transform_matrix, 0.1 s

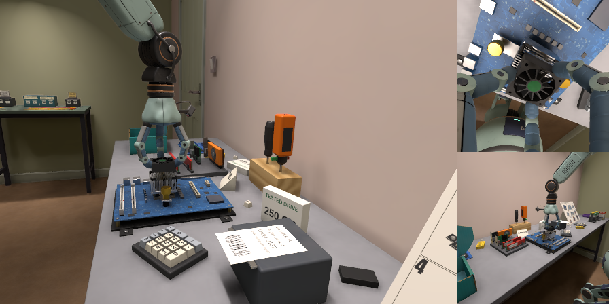R 361 134 112, 0 -3 -100, 0 -100 3, 50, tips 0 -29 145, 32 16 146, -31 16 146. Base. Camera 293 -525 303, 33 91 -25, 94 -33 4
matrix: 1.000 -0.005 -0.001 0.361 -0.005 -1.000 -0.026 0.134 -0.001 0.026 -1.000 0.112; gripper: 0.050; thumb: 0.000 -0.029 0.145; index: 0.032 0.016 0.146; middle: -0.031 0.016 0.146
base: 0.000 0.000 0.000

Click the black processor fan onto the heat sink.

matrix: 1.000 -0.004 -0.007 0.362 -0.005 -0.999 -0.032 0.135 -0.007 0.032 -0.999 0.108; gripper: 0.035; thumb: 0.000 -0.009 0.136; index: -0.002 0.000 0.129; middle: 0.003 0.001 0.129
